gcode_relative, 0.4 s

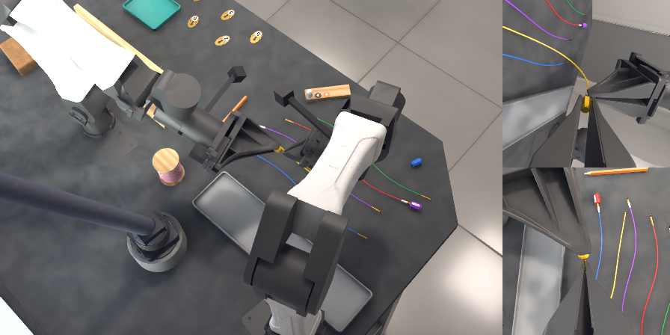R 258 -72 135, -21 49 -85, 93 37 -1, 2. L 248 -41 136, 36 -84 -40, 14 -37 92, 11. Camera -44 -473 1073, 22 40 -89, 77 -64 -9

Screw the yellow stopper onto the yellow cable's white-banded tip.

T1 G91 G1 X0.0 Y0.0 Z0.0 A0.0 B-0.2 C0.3 S0.0
T2 G91 G1 X-0.9 Y-1.1 Z0.7 A9.5 B-17.5 C-10.0 S8.6
